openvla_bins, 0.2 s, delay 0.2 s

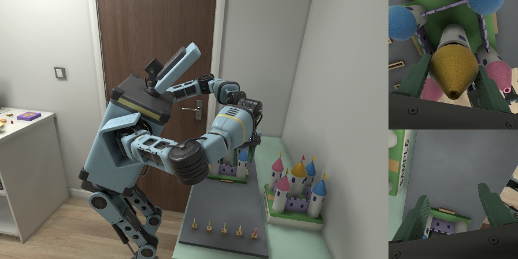R 180 120 903, -5 91 41, -92 12 -37, 64. L 187 47 1191, -5 91 40, -63 28 -72, 57. Base. Camera 1570, 5 -92 -40

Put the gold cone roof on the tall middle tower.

128 128 128 128 128 128 149 128 128 128 128 128 128 124 128 128 128
